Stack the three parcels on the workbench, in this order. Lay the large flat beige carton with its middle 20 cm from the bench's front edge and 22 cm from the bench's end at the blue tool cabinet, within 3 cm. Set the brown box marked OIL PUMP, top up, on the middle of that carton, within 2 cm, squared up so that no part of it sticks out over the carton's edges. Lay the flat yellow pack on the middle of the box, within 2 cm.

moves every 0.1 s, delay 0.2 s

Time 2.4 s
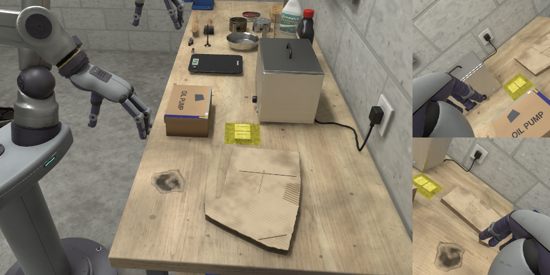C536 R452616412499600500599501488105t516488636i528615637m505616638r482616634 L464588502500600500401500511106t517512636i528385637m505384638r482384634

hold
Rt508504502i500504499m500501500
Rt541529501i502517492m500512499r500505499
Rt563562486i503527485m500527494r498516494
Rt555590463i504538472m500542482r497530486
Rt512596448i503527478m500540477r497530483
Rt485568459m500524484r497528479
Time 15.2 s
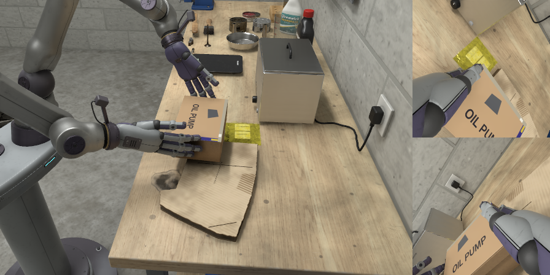C536 R476631431537511592585535461033t561614582i533656608m506672609r478660606 L491621453507526404450418474034t561386582i533342606m505329609r478339605

R513499468m500477521r501489512 L509501436i499509509
R512499472504490496500i500498502r501488512 L509501440
R509499481i500499501r501488512 L506500449491505500500i499508508m500518517
R506499494504490497500m500476522r501490511 L503500461m500516516
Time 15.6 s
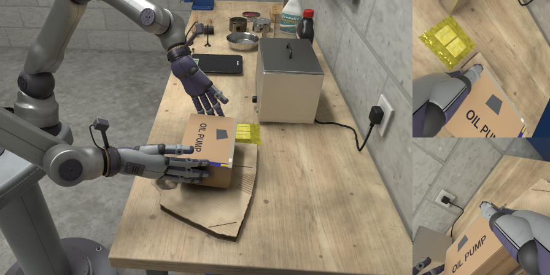C536 R482631409539512591585534460033t561614582i533656609m506671609r478660607 L497621431505527404450417475033t561386582i533343607m506330611r478340607

R504497506i500501500r501489511 L499499473i499507507m500517516
R502497514i500501499m500475522 L496498481
Rm500475523r502486513 Li499506506
Rm500474523r501489511
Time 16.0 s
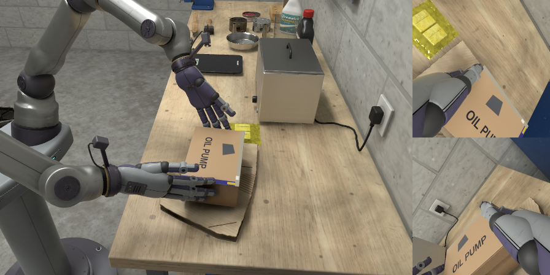C536 R483632402539512591584535459033t561614582i533656609m505671609r478660607 L499622424505526404449417475032t561386582i533343608m506330611r478341607

R501498519 L496498486r501511512
R503503518505487497500i500501498 L496503487492502501500
R504508517505485497500i500502498m500473524 L496509487492499501500r501511512
R503511517504486497500i500502497 L496511487i499506506r501510511
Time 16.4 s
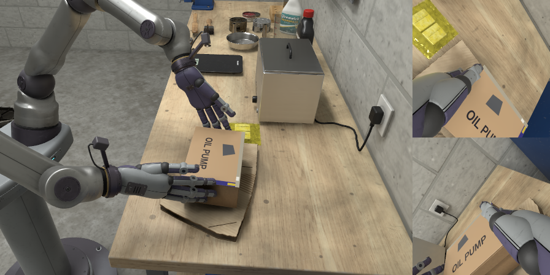C536 R483632403539512591585535460033t561614582i533657608m506671609r478660606 L499622424505526404449417475033t561386582i533343607m505330611r478340607

R501509518m500472524 L497510488i499506506
R501506517504490498500i500503496 L499506491494503499500i499506506r501510511
R501504514504492499500m500472525 L499502492495502500500i499506506
R502504511504494500500m500472524 L501502494496502500500i499506506r501509509
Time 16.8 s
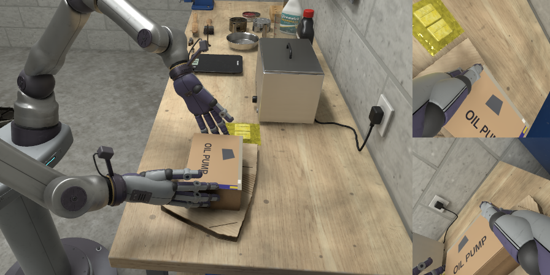C536 R484636402535513593587533462033t561614582i533656609m505671609r478660606 L498627424509525404451417474032t561386582i533343607m506330611r478340607

R502504508504495501500i500504494r501491509 L502502496497503500500i499504505m500515514
R502504506504496502500 L501501497497502500500m500513512
R501504504503496503500i501506491m500475520r501494506 L501500497497501500500i500501501r501506505
R500503506503496502500i501505493m500477518r501494505 L501500497m500511510r501504503
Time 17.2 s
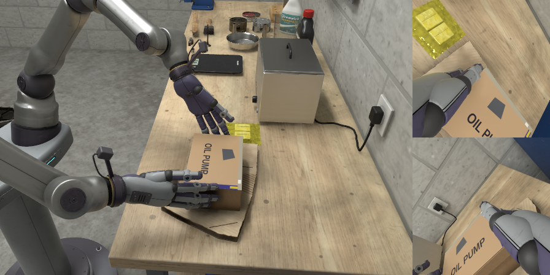C536 R485637401538514591586532459030t561614582i533657608m505665616r478655612 L499628426510529405451418470028t561386582i533347612m505336617r478345613

Ri500500499m500478517r501495504 Li500496496m500510509r500502501
R499503509i500499502r500497503 L500499496496501500500i501495495m500509508r501504503
Rm500483513r500501499 Li501495494m500508507r500502501
Ri500499502m500487510r500503498 Li500497496m500507506r500501500
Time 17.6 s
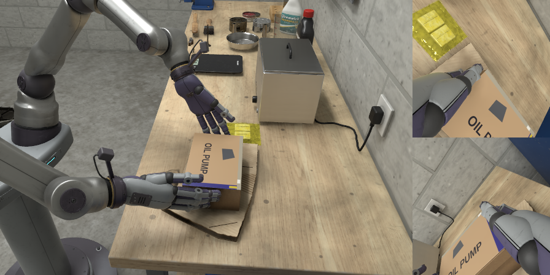C536 R485637399539515591585532459030t561614582i534660604m505661620r479650616 L500628426511529405451418469029t561386582i533345609m506337618r479346613

R499502508m500488509r500504496 L500499497m500506505r500500499
R498501498m500489509r499507492 L501498507i500499499m500504504r500499499
R497501488502495501500i500500499m500491508r499507492 L501497517498502499500m500502502r500498499
R495501487496493498500i500501499m500494505 L497497515502505495500r500496498
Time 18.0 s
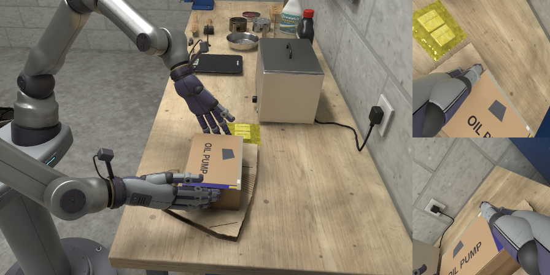C536 R485637399537514592586533460029t561614582i533659605m505660621r478655612 L500628427510528405451418470029t561386582i533342605m505338619r478346612

R494501490490492495500i500499500m500500501 L491500508506507491500m500493493r500497497
R494501492487492494500i500500501m500510491 L488500503508509488500m500492491r500496496
R494501494486491493500m500514487 L488501502509509488500m500493492r500497496
R494500493485492493500m500512487 L488501503509510487500
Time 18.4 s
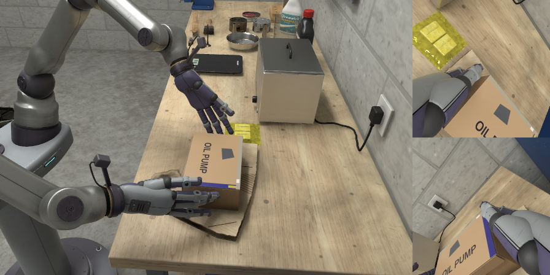C536 R483638395530522593590525465026t561614582i533659605m505656625r478660606 L497628431506533406441425470031t561386582i533341605m505335617r478342609

R495501493485492493500 L488501504508510487500
R496500492485492492500i500501499 L489500507507510487500
R496501491485492492500m500502498 L490501508507511487500
R496500491484493493500 L491502510507511487500
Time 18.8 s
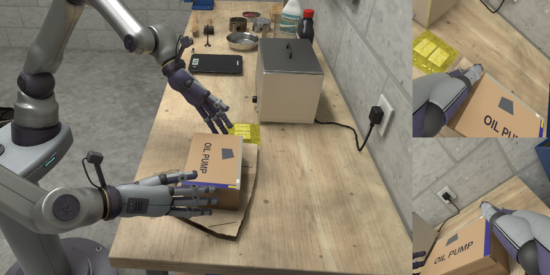C536 R480639391521542588596505474033t561614582i533659605m506670611r478660606 L491629434499545411421445473033t561386582i533341605m506330611r478340606

R497500491484493493500 L492504511507510487500
R497500491485492493500 L493504513507510487500
R497500491485492493500 L495505514507510487500
R497499491485493493500 L498506516506510487500
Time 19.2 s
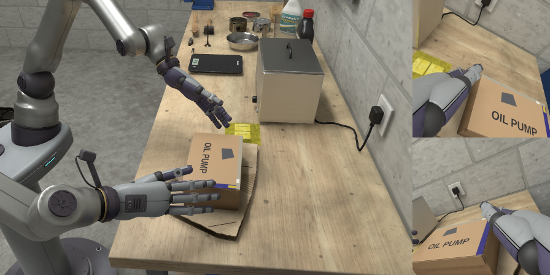C536 R479640387518558580598492484034t561614582i534660605m505671610r478660606 L488630438496554416410462480033t561386582i533341605m505330611r478340606

R497498492487494494500 L500507516506509488500
R498498493489495495500 L502508515505507490500
R498498494491496496500 L502507513504506492500
R499498495492496497500 L501506510503505494500
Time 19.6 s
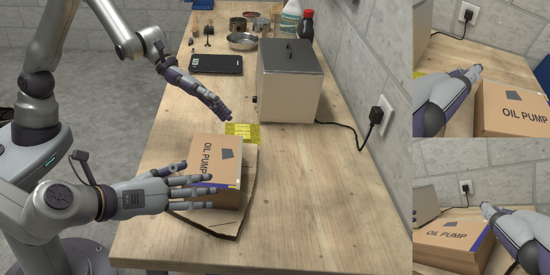C536 R477640383517573566598479498034t561614582i534660605m505671610r478660606 L487634446495563423402483493033t561386582i533341605m506330611r478340606

R499499495492496497500 L501506510503505494500
R499499495491496497500 L503508512504506493500
R498497493489495496500 L505511516505507491500
R498496492487494495500 L506513519506508489500
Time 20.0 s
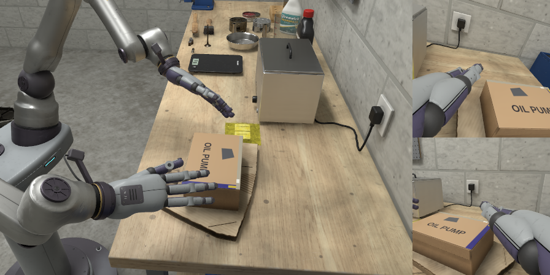C536 R477639380517580557596475507034t561614582i534660605m506671610r478660606 L488637451495568427400493501033t561386582i533341605m506330611r478340606

R498495491485493494500 L508514522506510488500
R498495491485493494500 L510514524505511488500
R498494491484493495500 L512514525505512487500
R498493491484492495500 L513514526505513487500
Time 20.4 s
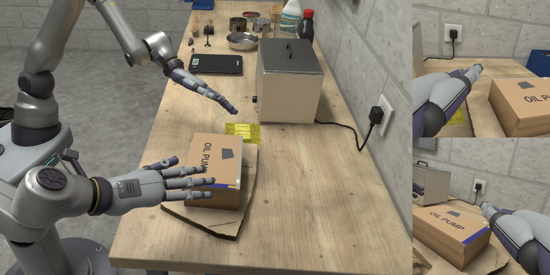C536 R476638376519589541593470523034t561614582i534660605m505671610r478660606 L492643460497574433402510515033t561386582i533341605m505330611r478340606

R499492491484492495500 L514515527504513488500
R499492491484493495500 L515515527504513488500
R499493493487494496500 L516516525504514489500
R499495495491496497500 L516516523504514490500
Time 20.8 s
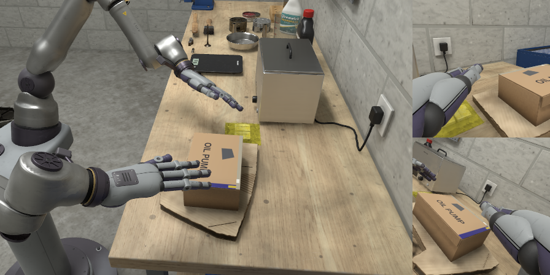C536 R475635371522595523587471538034t561614582i534660604m506671610r478660606 L497649470499579438409525533033t561386582i533341605m505330611r478340606

R500498497496498499500 L516517521505514490500
R500499499499499500500 L516517519506514490500
L515517516506514491500
L514515514506514491500
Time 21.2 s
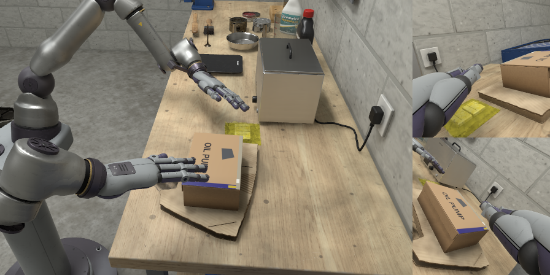C536 R475634369524596513584472546034t561614582i534660604m505671610r478660606 L505657481499584445425536556033t561386582i533341605m505330611r478340606

L514514512507514491500
L514512511508514490500
L514510510508514490500
L514508509509513491500
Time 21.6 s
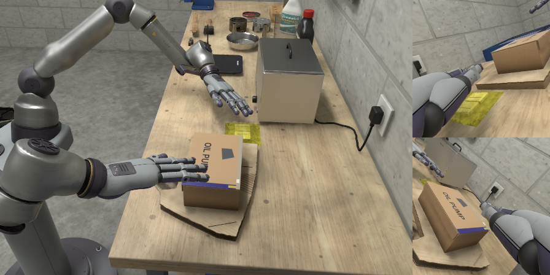C536 R475633369524596513584472546034t561614582i534660604m506671610r478660606 L510662487500588453442538572033t561386582i533341605m505330611r478340606

L514507508510512491500
L513505507510511491500
L511503505508509493500
L508502503506506495500
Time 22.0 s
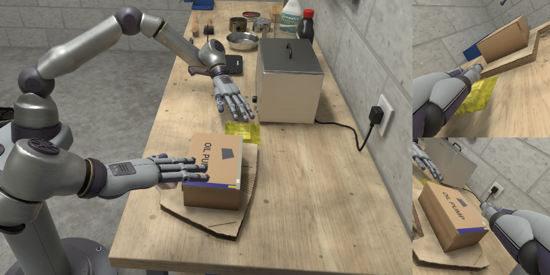C536 R475633369524596513584472546034t561614582i534660604m506671610r478660606 L517666491505594466463534587033t561386582i533341605m505330611r478340606

L504501501503503497500
hold
hold
L500499500500500500500
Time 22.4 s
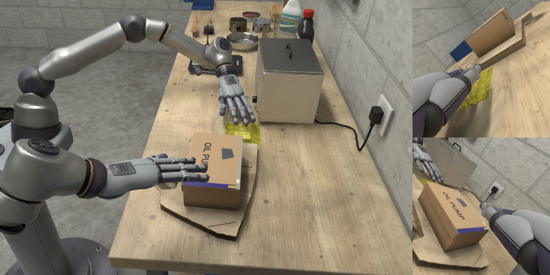C536 R475633369524596514584472546034t561614582i534660604m506671610r478660606 L520667492509596472472529591033t561386582i533341605m506330611r478340606

hold
L500505502
L500513505
L499517507501500501500
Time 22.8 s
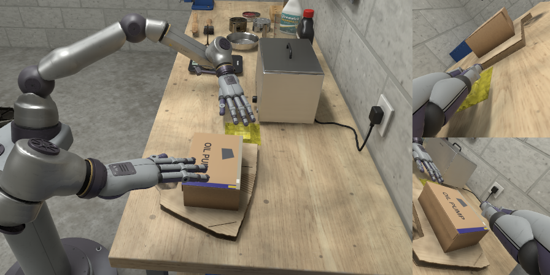C536 R475633369524596514584472546034t561614582i534660604m505671610r478660606 L520668493509596472472529592033t561386582i533341605m506330611r478340606

L498515508504500501500
L493510510504500501500i500500501m500501502
L484508513503500501500i500501502m500501502r500501502
L475506518i500503504
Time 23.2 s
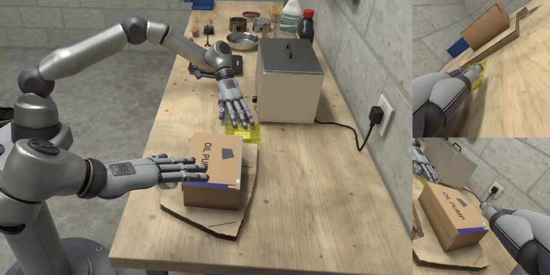C536 R475633369524596514584472546034t561614582i534660604m505671610r478660606 L519672496509596474472527592037t561386582i534338602m505326606r478338603

L467505523i500503503m500505506r500503504
L463505525i500503504m500507509r500502503
L461505526i499505506m500507509
L460505527
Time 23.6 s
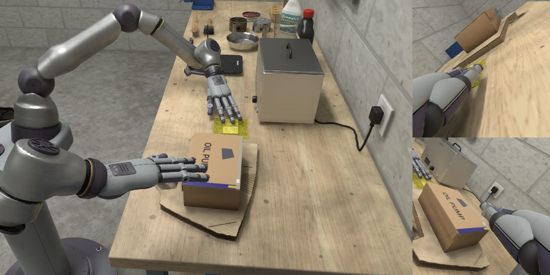C536 R475633369524596514584472546034t561614582i534660604m506671610r478660606 L504673506509596474472528592037t561386582i534338601m506326605r477337603

L461505526i499506507m500508510
L461505526m500508510r500502503
L460505527m500509511
L461506526i499505506r500503503
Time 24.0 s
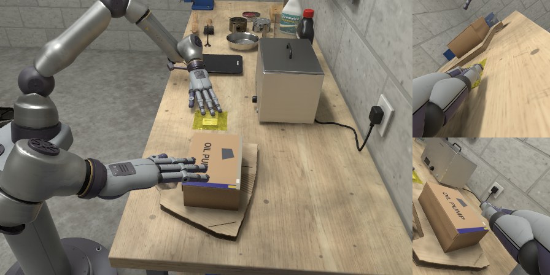C536 R475633369524596514584472546034t561614582i534660604m505671610r478660606 L488672518509596473472529591036t561386582i534340603m505327607r478338604

L461506526i499505507
L461506526m500509510r500502502
L461506526i499506508m500509511r500504504
L461506526i499507508m500510511
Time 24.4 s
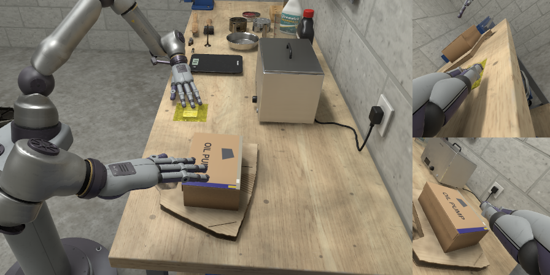C536 R475633369524596514584472546034t561614582i534660604m506671610r478660606 L474672527510596473472529591035t561386582i534340603m506328608r478339605

L463506526i499507508m500510512r501504504
L468506522i499507508m500509510r501505505
L474506517i499505506m500509510
L485502508504501502500i499506506
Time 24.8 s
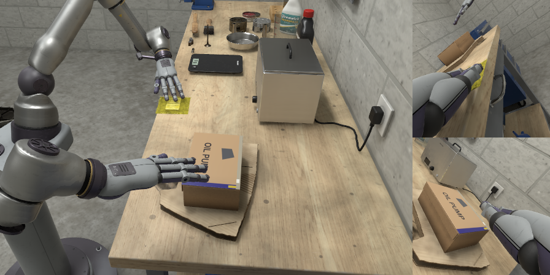C536 R475633369524596514584472546034t561614582i534660604m506671610r478660606 L458672539510595472472530591034t561386582i534341605m506329610r478341606

L494495499501501501500i499505506m500510510r500503504
L497486495497501500500i499505505m500510510
L495477498494501498500m500507506r500500501
L492475502493501498500i500497496m500498498r500497497
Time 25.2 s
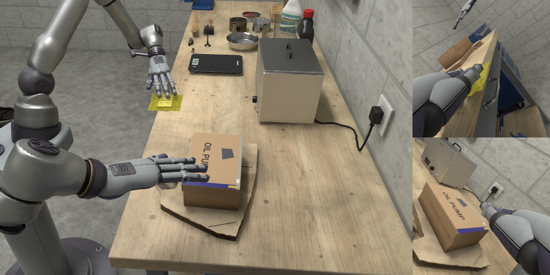C536 R475633369524596514584472546034t561614582i534660604m505671610r478660606 L455669539510594469472533590028t561386582i533346611m505337618r478344610

L490479504494500498500i501495495m500494494r500496496
L492487504496500499500i501495495m500494494
Lm500495494
Lm500496496
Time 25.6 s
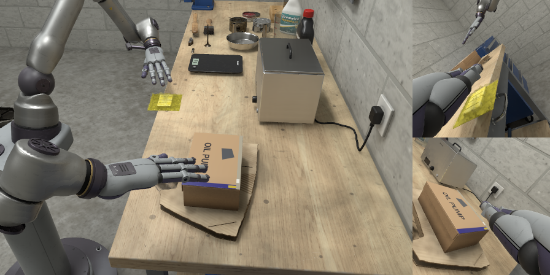C536 R475633369524596514584472546034t561614582i534660604m506671610r478660606 L452660540513591460474542587031t561386582i533342606m505334615r478340607

Li500499499
hold
Lt505503501i500502502m500501501
Lt521523514i498512513m500508508r500503503
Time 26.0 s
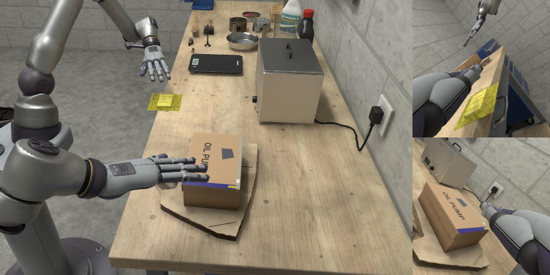C536 R475633369524596514584472546034t561614582i534660604m505671610r478660606 L452660540512591460474542587034t561386582i534341605m505330611r478340606

Lt522555535i497525523m500523519r501511511
Lt497585549i496533525m500534521r503526521
Lt449599543i496532520m500540517r503529520
Lt439572524m500533510r503525514
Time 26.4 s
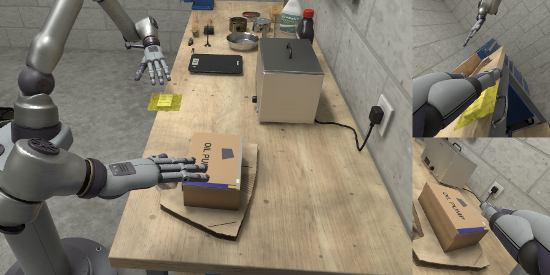C536 R475633369524596514584472546034t561614582i534660604m506671610r478660606 L452660540512591460474542587071t578450624i530369630m505358631r480357622

Lt452544504i499511505m500520504r502517508
Lt479520496r501513504
Lt490506498m500503500r501509502
L499500499498500499500t495494500i499506501m500507500r501511501
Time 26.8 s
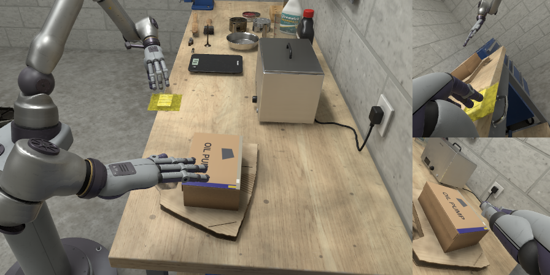C536 R475633369524596514584472546034t561614582i534660604m505671610r478660606 L452660540512591460474542587106t521508637i528385637m505384638r482379633

L499501497495501497500t497487501i499511501m500512500r501513500
L499502495492501496500t499487500i499513500m500512500r501513500
L498502493489501495500t500490500i499511500m500512500r501512500
L498502493488501494500t500490500i499510500m500512500r501513500
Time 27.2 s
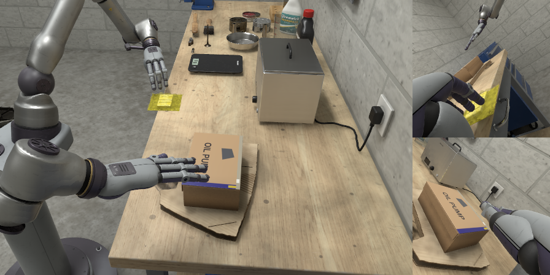C536 R475633369524596514584472546034t561614582i534660604m506671610r478660606 L452660538516586452477551583084t517497637i527398638m505396638r483396634

L499503492487500494500t500487500i499511500m500512500r501512500
L498503492487500495500t500488500i499511500m500512500r501512500
L498503493487499495500t500490500i499510500m500512500r501512500
L498503493487498494500t500491500i499511500m500512500r501512500
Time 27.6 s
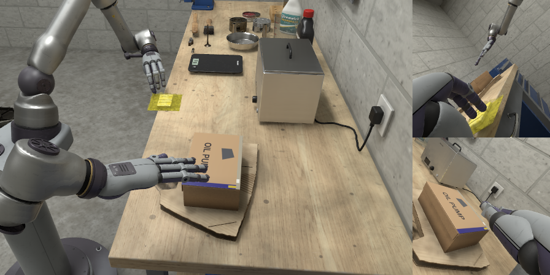C536 R475633369524596514584472546034t561614582i534660604m505671610r478660606 L451660534522575438481566573060t517485637i526409638m505409638r485409634

L498503492487498495500t500498500i500503500m500501500r500505500
L498503492487497495500t501486497i499509498m500504499r500504500
L498503493487496496500t500498500i500504500m500503500
L498503493487496496500t500494499i500506499m500504499
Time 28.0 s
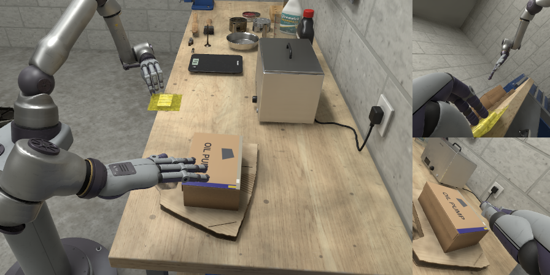C536 R475633369524596514584472546034t561614582i534660604m506671610r478660606 L450661530531557424485582556038t517473636i525420638m506418637r486419634

L499503493487496496500t501485496i499511498m500507498
L498503493488495497500t500498500i500502500m500501500
L498503493488495498500t499506501i500497501
L498503493490496498500
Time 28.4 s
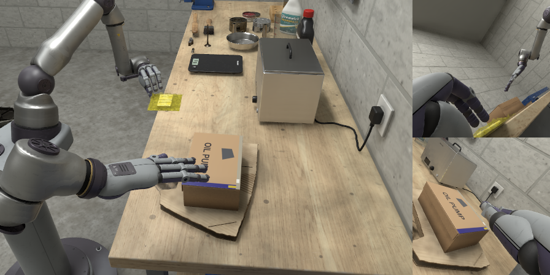C536 R475633369524596514584472546034t561614582i534660604m506671610r478660606 L450661527538542418486591540022t518464634i524428636m506424636r486421634

L499502495492497498500
L499501497495498499500
hold
hold
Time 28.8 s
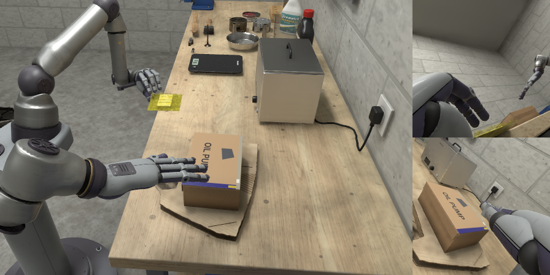C536 R475633369524596514584472546034t561614582i534660604m506671610r478660606 L450662525543531415487595527037t516475636i525422638m506422637r486421634

L502500498i500501500
L508500491t501500500m500501500r500501500
L514500482t501499500i500502500m500502500r500502500
L517500479t501497500m500500501
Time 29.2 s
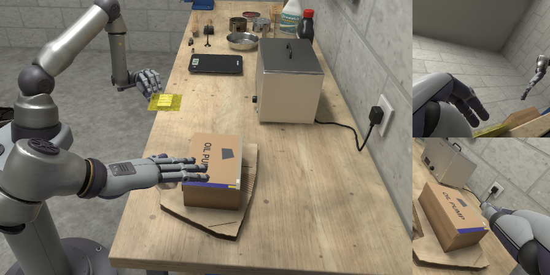C536 R475633369524596514584472546034t561614582i534660604m506671610r478660606 L452662522543531415486595528036t516475636i525423638m506422637r486421634

L516500481t500499500m500501500
L509500489t500497500i500502500
L503500496t500501500i500499500m500501500
Li500499500
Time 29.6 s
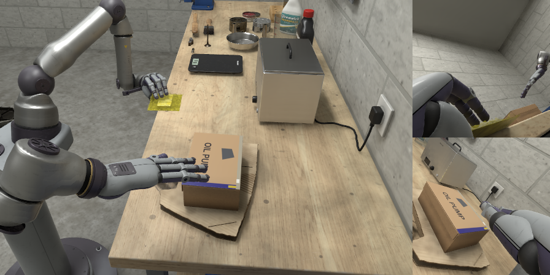C536 R475634369524596513584472546034t561614582i534660604m506671610r478660606 L457662516543531415486595528033t517473636i525424638m505423638r486422634

R500500500 Lt499499500i500503500m500502500r500503500
Lt499497500i500505500m500505500r500505500
Li500505500m500505500
Lt499496500i500500499m500505500r500505500
Lt499496500i500499500m500499500r500505500
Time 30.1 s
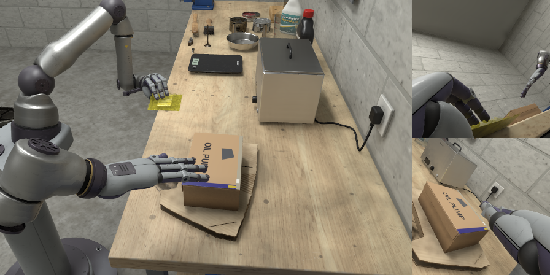C536 R475633369524596514584472546034t561614582i534660604m506671610r478660606 L457662515543531415486595528030t518472637i524426638m506426638r486426634

Lt499496500r500505500
Lt499495500r500500499
Lt499495500r500499500
Lt498495500
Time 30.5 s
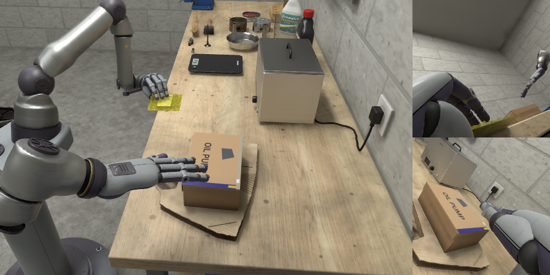C536 R475633369524596514584472546034t561614582i534660604m506671610r478660606 L457662516543531415486595528027t518469637i525425638m506426638r486429634

Lt498494500
Lt498494500
Lt498493499
Lt498492499
Lt498493499
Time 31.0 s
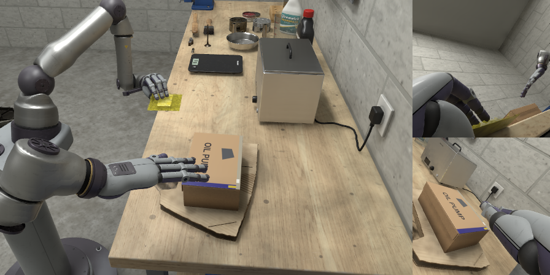C536 R475633369524596514584472546034t561614582i534660604m505671610r478660606 L457662516543531415486595528023t519465638i525425638m506425638r486428634

Lt497494499
Lt497494499
Lt497494500
hold
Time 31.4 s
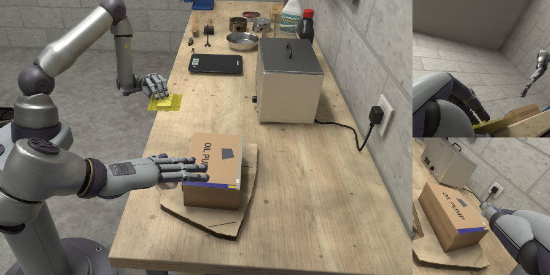C536 R475633369524596514584472546034t561614582i534660604m505671610r478660606 L457662516543531415486595528018t520459638i525425638m505425638r486428634

Lt497498499i500503500m500501500r500501499
Lt497494497i500506499m500503499r500503499
Lt498489495i499509498m500505499
Lt498486494i499508497m500505498
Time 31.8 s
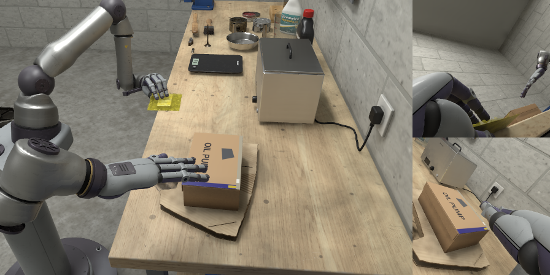C536 R475633369524596514584472546034t561614582i534660604m505671610r478660606 L457662516543531415486595528016t520458638i525426639m505425638r486428634

L501498500t498489496i499508498
L501488500r500502499
L502477500
L505470500r500501500
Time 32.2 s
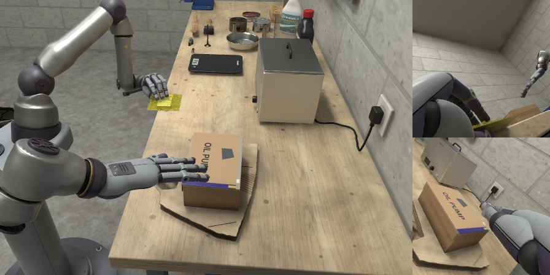C536 R475633369524596514584472546034t561614582i534660604m506671610r478660606 L457661516543531415486595528010t520455636i524428638m506428637r486430634

L509469499t499493498i500506498m500502500
L516476499t499495498i500505498m500501500
L519485499
L512493499t499494498
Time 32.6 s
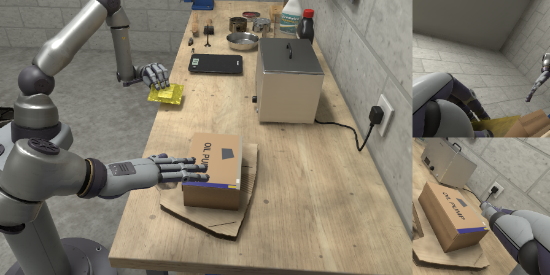C536 R475633369524596514584472546034t561614582i534660604m505671610r478660606 L461648515543531415486595528009t519454636i524428638m505428637r487430634

L504498499t499494498
L501500500
Lt500494498
L500499498i500504499
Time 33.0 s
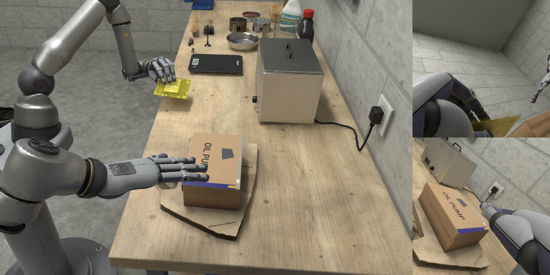C536 R475633369524596514584472546034t561614582i534660604m505671610r478660606 L465646515543531415486595528009t518454636i524429637m506428637r487430634

L502494489
L505486478
L508479468501500501500
L509475461502501501500
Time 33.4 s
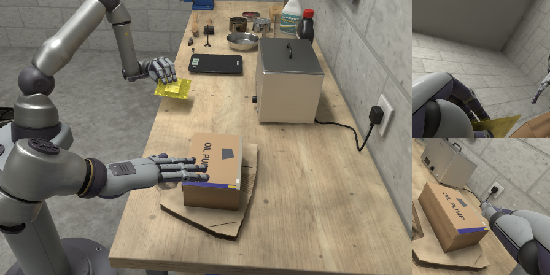C536 R475633369524596513584472546034t561614582i534660604m505671610r478660606 L466642508543531415486595528010t519454636i524428637m506428637r487430634

L509474458
L510475457501500500500t501493498i500506499r500502499
L511477455501500500500t501491497m500502499
L511481454501501501500i499507498
